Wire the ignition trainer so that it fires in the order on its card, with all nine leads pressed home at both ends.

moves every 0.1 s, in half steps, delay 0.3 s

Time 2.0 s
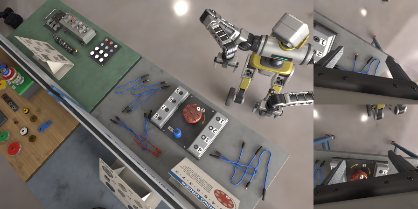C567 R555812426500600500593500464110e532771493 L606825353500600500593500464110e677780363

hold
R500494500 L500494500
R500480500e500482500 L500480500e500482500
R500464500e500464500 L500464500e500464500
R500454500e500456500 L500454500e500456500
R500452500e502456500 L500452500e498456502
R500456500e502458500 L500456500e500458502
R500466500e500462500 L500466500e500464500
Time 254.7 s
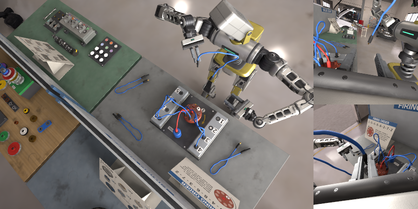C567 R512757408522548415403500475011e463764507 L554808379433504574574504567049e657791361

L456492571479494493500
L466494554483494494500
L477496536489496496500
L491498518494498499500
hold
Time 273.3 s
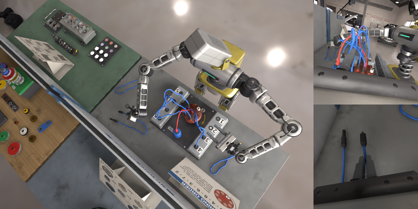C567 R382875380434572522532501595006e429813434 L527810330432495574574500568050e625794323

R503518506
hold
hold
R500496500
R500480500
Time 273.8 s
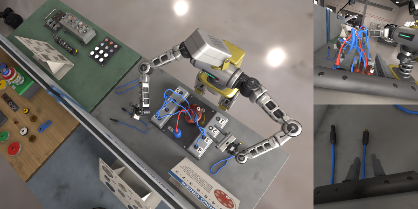C567 R386881384434572522532501595029e428814439 L527810330432495574574500568050e625794323

R500462500
R500448500
R500442500
R500450500
R500462498
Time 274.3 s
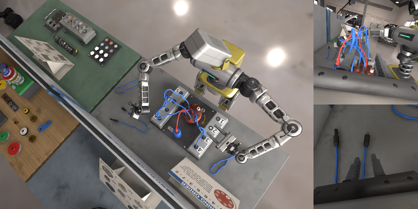C567 R386875384434572522532500595029e427813440 L527810330432495574574500568050e625794323

R500480500
R500494500
hold
hold
R510500497499512494500 L487500506501496496500
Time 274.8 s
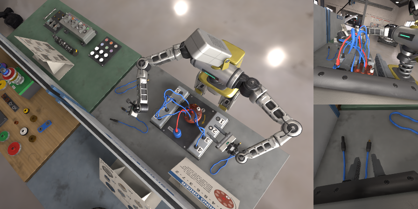C567 R386865384434572522532501595029e426808442 L527810330432495574574500568050e625794323

R521500493496524486500 L472498512503490493500
R532498487491536483500 L470494519500490500500
R540498484489546479500 L475494520497492505500
R545498479487550478500 L486496512499494504500
R547496479485552478500
R545496479483552480500
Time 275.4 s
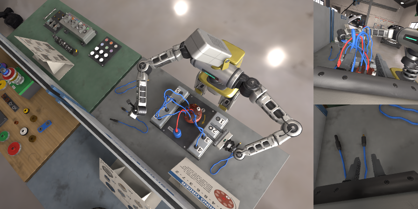C567 R391865382448579531552500586029e427808437 L521809333428495569570499572050e625794323

R541496478481552483500
R535496480480552487500e504498489
R528498486480552489500
R519498489478554491500
R511500494479554495500
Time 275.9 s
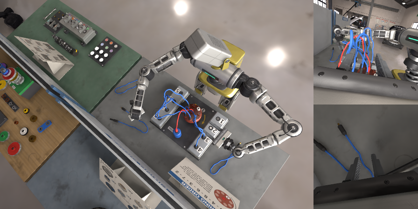C567 R403864376482592534587498550029e431810427 L520809334427495568568500573050e625794323

R506498497479554497500
R500498500482554499500
R492498503482554501500
R487500506482556503500
R483500509483556507500
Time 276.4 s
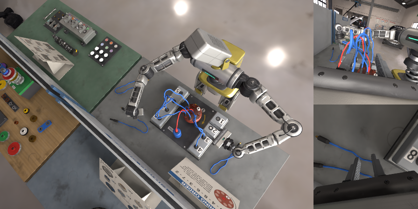C567 R407863374502598519600498500029e430812431 L520809334427495568568500573050e625794323

R481500511485556508500
R476500514487556508500e492502540
R472500516489556508500
R468500517489556510500
R466502519490556512500
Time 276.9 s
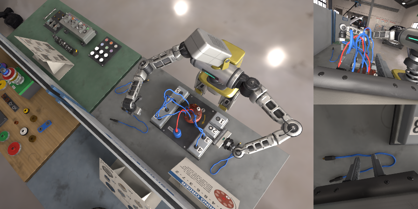C567 R403863376502600502586499449029e428815441 L520809334427495568568500573050e625794323

R463502524494556513500
R461500526494556513500
R462500528496556513500
R460502528498556512500
R458502529498556512500
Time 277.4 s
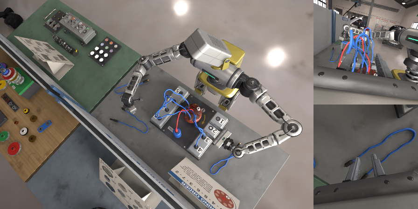C567 R394863382490599495547501412029e426816450 L520809334427495568568500573050e625794323

R458502531500556514500
R460502532502556514500e497492496
R462504530504556514500
R460502530504558514500
R462504528506556513500
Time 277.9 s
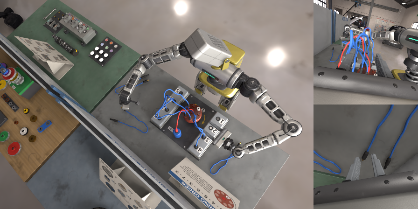C567 R382864390477597503495502400029e426816453 L520809334427495568568500573050e625794323

R462504528508556515500
R465508523510552515500
R476516502511532519500
R491524479511510521500
R503524469508492515500
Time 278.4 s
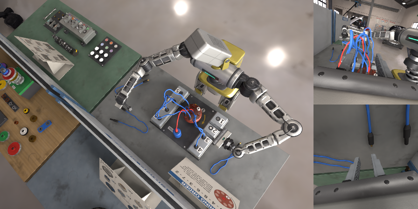C567 R371865398471593524443503418029e427815447 L520809334427495568568500573050e625794323

R508518471503484510500
R507510481501486504500
R503504493500494502500
hold
hold
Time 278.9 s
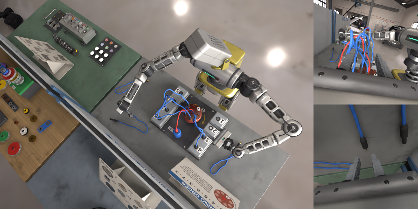C567 R370870393460586530441500420029e429818438 L520809334427495568568500573050e625794323

hold
hold
L500500502
hold
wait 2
R498518500
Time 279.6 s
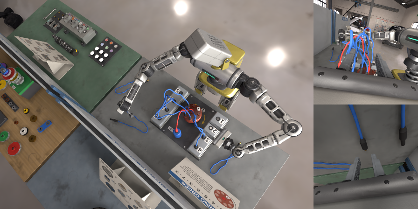C567 R370870392459586530442500419029e429818438 L520809334427495568568500573050e625794323

R498536500
R500538500
R500530500502500502500
R500520500
R500512500
R500510500
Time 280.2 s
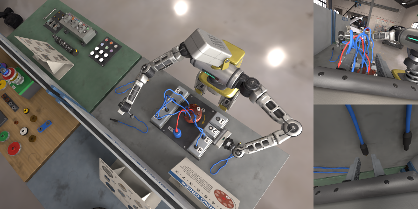C567 R370876393459586530442500419029e430820437 L520809334427495568568500573050e625794323

R500510500
R500510500
R502510500
R502510500
R500508500
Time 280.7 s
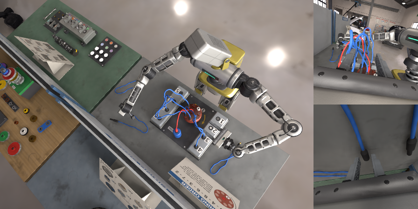C567 R370880393458586531442501419029e431822436 L520809334427495568568500573050e625794323

hold
R500502500500500500471
hold
hold
hold
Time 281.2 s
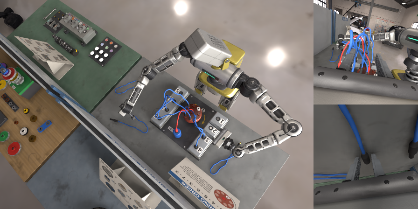C567 R370883393458586531442501419029e432823436 L520809334427495568568500573050e625794323

R500498500
R500482500
R500462500
R500450500e488476514
R500448500500496500500
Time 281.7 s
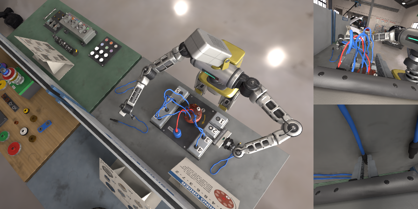C567 R370883393458586531442501419011e432823435 L520809334427495568568500573050e625794323

R500450500500488498500
R500452500501476494500
R500458498501462492500
R502466498502450490500
R502472498504444489500
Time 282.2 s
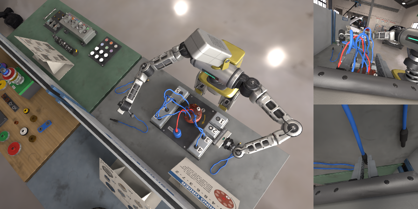C567 R371870393457586529445501416011e429818440 L520809334427495568568500573050e625794323

R503472495505442491500
R504472497505442491500
R504472497507442491500
R504472497509442491500e494476527
R506472499509442493500
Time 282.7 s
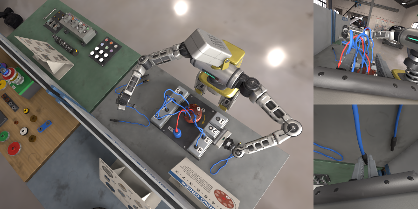C567 R371860392456589511490507401011e426814451 L520809334427495568568500573050e625794323

R506470499509444495500
R504470499511442494500
R504470499512442496500
R506472499512442498500
R506470501512442500500
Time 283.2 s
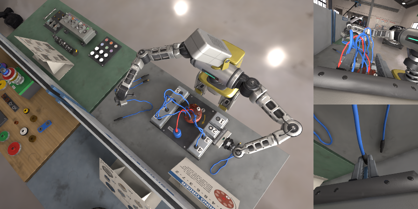C567 R372852391461592494544513411011e425809459 L520809334427495568568500573050e625794323

R504468501512442500500
R506468499512442500500
R508468499512444502500
R510468500511444504500
R510466500511442504500
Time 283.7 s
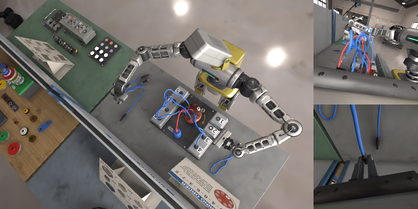C567 R374844391468594485584520451011e424805463 L520809334427495568568500573050e625794323

R512464500513442504500e501480506
R514464500513442506500
R516462500511442508500 L500500500
R518460497510442511500
R520458497510442511500
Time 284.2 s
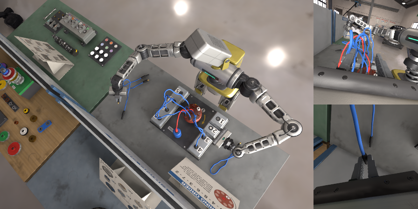C567 R376834391475595479596526505011e424801464 L520809334427495568568500573050e625794323

R522456497510444511500
R524452496508444513500
R528450496508444515500
R532448495509444517500
R537444490507444517500
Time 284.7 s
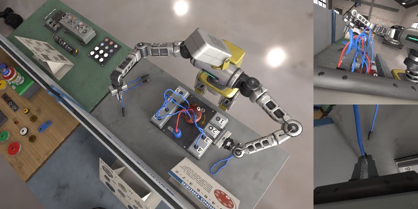C567 R382823391479595476576532557011e424797464 L520809334427495568568500573050e625794323

R543438489505444519500
R549434489503446522500
R556428485501448522500e503472504
R564424482500448524500e502472498
R568420482498448527500
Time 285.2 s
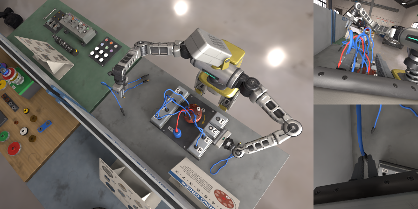C567 R391808389478593470529536589011e424793464 L520809334427495568568500573050e625794323

R568422482496448525500
R566426480491450524500
R560430483491456520500
R547446487492466515500
R531464489493478509500
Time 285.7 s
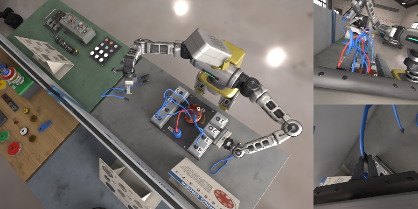C567 R409787384474586457474537589011e424786463 L520809334427495568568500573050e625794323

R516484496497490505500
R504494499498496502500
hold
hold
hold
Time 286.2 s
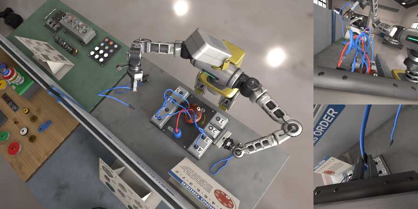C567 R420774381477580445446537576011e424782461 L520809334427495568568500573050e625794323

hold
hold
hold
hold
hold
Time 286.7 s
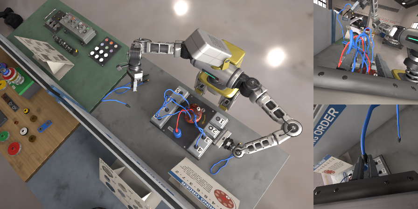C567 R420774381478580444446537575011e424782461 L520809334427495568568500573050e625794323

B498500500
B490500500
B477500500
B463500500
B452500501
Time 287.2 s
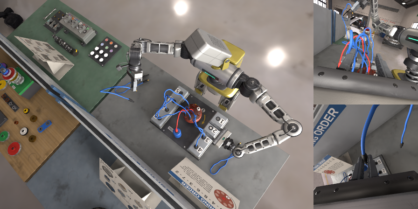C567 R420774381478580444446537575011e425782461 L520809335427495568568500573050e626794323

B445500501
B441500500
B442500500
B446500500
B454500501
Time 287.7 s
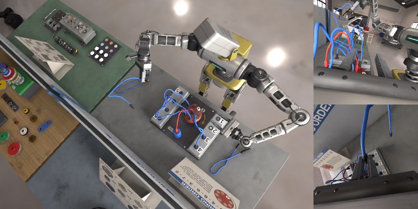C567 R434774397478580444445537575011e438782477 L534809351427495568568500573050e639794339

B465500501
B478500500
B491500500
hold
hold
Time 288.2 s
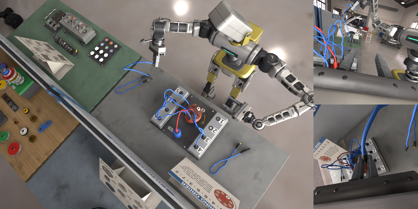C567 R452773419478580444445537575011e456782498 L553809373427495568568500573050e657794361

hold
hold
hold
hold
hold
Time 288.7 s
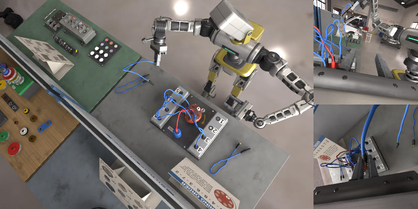C567 R453774420478580444445537575011e457782500 L553809374427495568568500573050e659794362

hold
hold
hold
hold
hold
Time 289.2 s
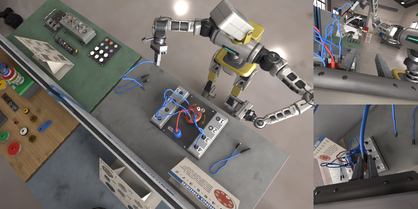C567 R453774420478580444445537575011e457782500 L554809374427495568568500573050e659794362

hold
hold
hold
hold
hold
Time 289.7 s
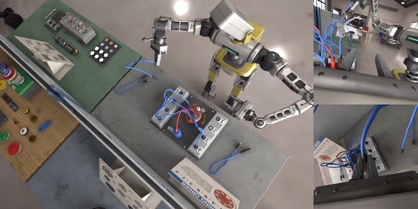C567 R453774420478580444445537575011e457782500 L554809374427495568568500573050e659794362

hold
hold
hold
hold
hold
